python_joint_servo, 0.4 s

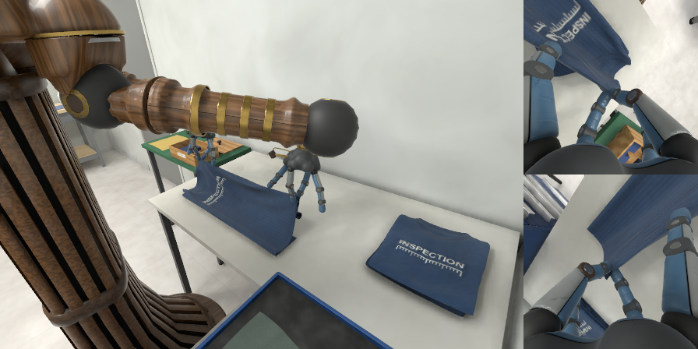R joints 47 81 -105 101 91 -91 44, 580 -245 168, -32 -6 -94, 93 17 -33, 0, tips 0 -9 180, 128 0 171, 1 10 180, -116 0 177. L joints -41 75 104 117 -87 -92 -68, 463 369 168, -32 -6 -94, -93 -18 33, 0, tips 0 8 180, 115 0 177, 7 -6 177, -115 0 177. Torso joints 440. Base. Camera 58 -861 694, 47 75 -47, 82 -57 -8
right.servo_j([0.824, 1.414, -1.830, 1.762, 1.595, -1.587, 0.775])
right.gripper.move(0.000)
right.move_thumb(0.000, -0.009, 0.180)
right.move_index(0.128, 0.000, 0.171)
right.move_middle(0.001, 0.010, 0.180)
right.move_ring(-0.116, 0.000, 0.177)
left.servo_j([-0.707, 1.305, 1.821, 2.034, -1.526, -1.599, -1.182])
left.gripper.move(0.000)
left.move_thumb(0.000, 0.008, 0.180)
left.move_index(0.115, 0.000, 0.177)
left.move_middle(0.007, -0.006, 0.177)
left.move_ring(-0.115, 0.000, 0.177)
torso.move(0.440)
base.move(0.000, 0.000, 0.000)

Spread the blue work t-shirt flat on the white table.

right.servo_j([0.823, 1.414, -1.830, 1.761, 1.594, -1.587, 0.775])
right.move_thumb(0.000, 0.018, 0.162)
right.move_index(0.130, 0.000, 0.170)
right.move_middle(0.000, -0.027, 0.153)
left.servo_j([-0.707, 1.305, 1.821, 2.033, -1.525, -1.599, -1.180])
left.move_thumb(0.000, -0.018, 0.163)
left.move_middle(0.000, 0.024, 0.154)
left.move_ring(-0.116, 0.000, 0.177)
